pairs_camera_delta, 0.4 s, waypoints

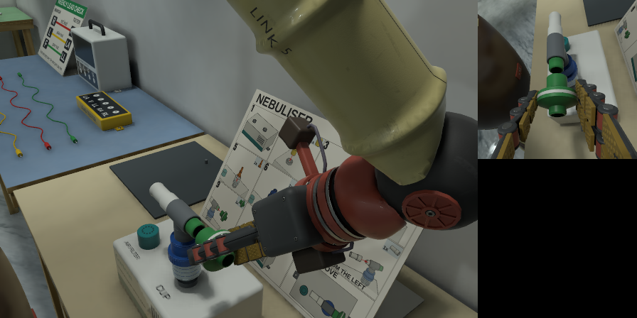R -20 108 491, -57 36 74, 78 -5 63, 49. Camera 550, 1 -87 -49

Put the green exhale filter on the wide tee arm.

position x=-2 y=-1 z=+2 grip=-9
